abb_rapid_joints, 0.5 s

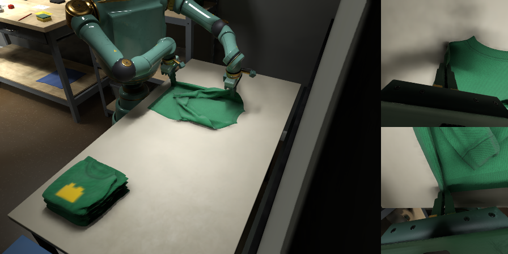R joints 70 2 -98 111 -147 94 63, 246 103 44, -8 23 -97, 34 -91 -24, 4. L joints 72 25 -72 69 102 -124 105, 557 225 54, -7 23 -97, 34 -91 -24, 3. Torso joints 319. Base. Camera 1246 -690 763, -57 52 -63, 67 74 1
T_ROB_R: MoveAbsJ [70.2,1.6,-98.3,111.5,-147.4,93.7,62.6], vmax, fine, tool0;
T_ROB_R: g_MoveTo 3.9;
T_ROB_L: MoveAbsJ [72.0,24.7,-71.7,69.4,102.1,-124.3,105.0], vmax, fine, tool0;
T_ROB_L: g_MoveTo 3.0;
Set_torso [318.9];
Set_base [0.0,0.0,0.0];

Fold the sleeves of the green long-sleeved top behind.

T_ROB_R: MoveAbsJ [67.4,7.1,-96.3,114.0,-146.4,88.7,60.9], vmax, fine, tool0;
T_ROB_R: g_MoveTo 0.7;
T_ROB_L: MoveAbsJ [74.2,17.2,-74.4,60.1,102.6,-127.8,106.2], vmax, fine, tool0;
T_ROB_L: g_MoveTo 0.0;
Set_base [-0.1,0.1,0.0];
